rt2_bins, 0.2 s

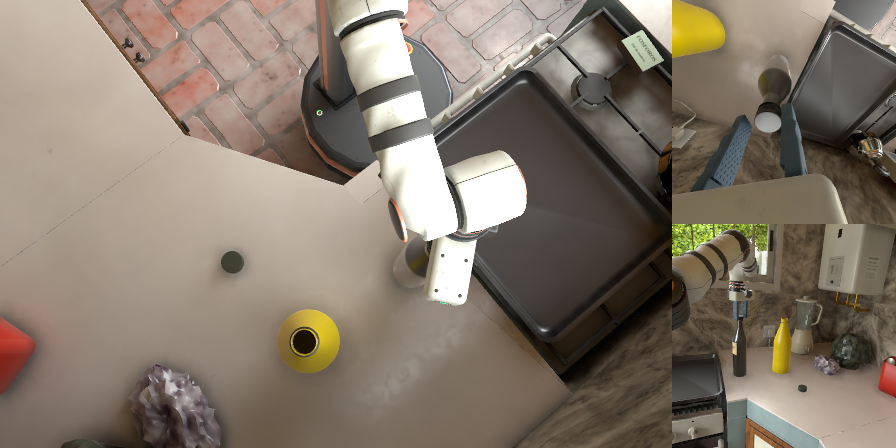R 491 -376 300, 0 0 -100, -63 77 0, 47. Camera 510 -570 1030, -15 12 -98, 62 78 0

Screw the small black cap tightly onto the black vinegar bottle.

0 125 125 128 128 128 181 131
